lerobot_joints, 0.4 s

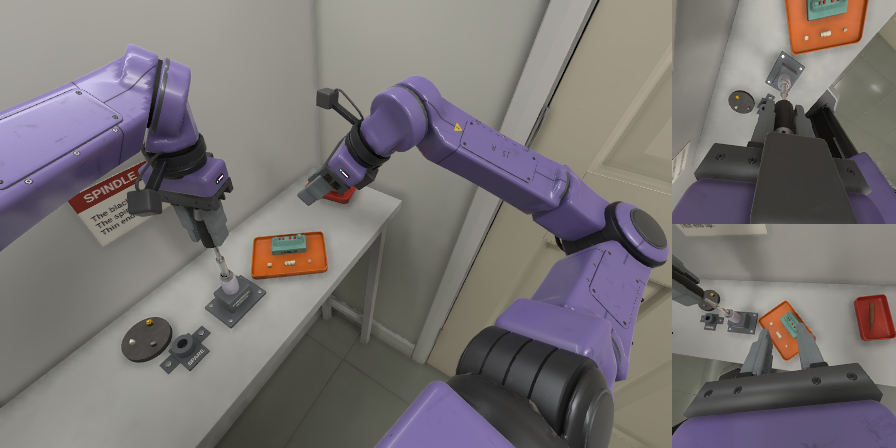R joints -31 83 -123 128 72 85 -19, 465 -317 196, 58 32 -74, 49 -87 0, 36. L joints 128 -17 63 49 107 108 147, 490 -135 192, 0 0 -100, -82 -57 0, 27. Torso joints 613. Base. Camera 112 -56 533, 54 -48 -70, -67 -75 0
{"right_j1.pos": -31.3, "right_j2.pos": 83.1, "right_j3.pos": -122.9, "right_j4.pos": 128.0, "right_j5.pos": 72.2, "right_j6.pos": 85.4, "right_j7.pos": -18.5, "right_grip.pos": 38, "left_j1.pos": 127.9, "left_j2.pos": -17.2, "left_j3.pos": 62.5, "left_j4.pos": 49.4, "left_j5.pos": 107.4, "left_j6.pos": 108.0, "left_j7.pos": 147.1, "left_grip.pos": 29, "t1.pos": 613.4, "forward.pos": 0.0, "left.pos": 0.0, "turn_left.pos": 0.0}

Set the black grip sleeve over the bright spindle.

{"right_j1.pos": -31.4, "right_j2.pos": 83.2, "right_j3.pos": -122.9, "right_j4.pos": 128.0, "right_j5.pos": 72.1, "right_j6.pos": 85.4, "right_j7.pos": -18.4, "right_grip.pos": 38, "left_j1.pos": 127.3, "left_j2.pos": -17.3, "left_j3.pos": 62.6, "left_j4.pos": 49.5, "left_j5.pos": 107.3, "left_j6.pos": 107.3, "left_j7.pos": 147.6, "left_grip.pos": 0, "t1.pos": 613.4, "forward.pos": 0.0, "left.pos": 0.0, "turn_left.pos": 0.0}
